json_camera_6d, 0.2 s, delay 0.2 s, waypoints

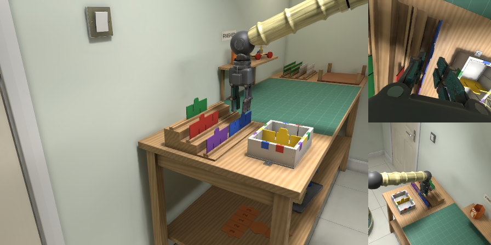R 216 -62 1070, 4 94 34, 80 17 -57, 30. Camera 441, -3 -93 -35
{"arm": {"position": [0.216, -0.062, 1.070], "rotation": [0.598, -0.301, 0.743, 0.800, 0.173, -0.574], "gripper": 0.030}}

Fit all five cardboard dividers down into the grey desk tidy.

{"arm": {"position": [0.216, -0.054, 1.072], "rotation": [0.602, -0.304, 0.738, 0.797, 0.180, -0.576], "gripper": 0.030}}
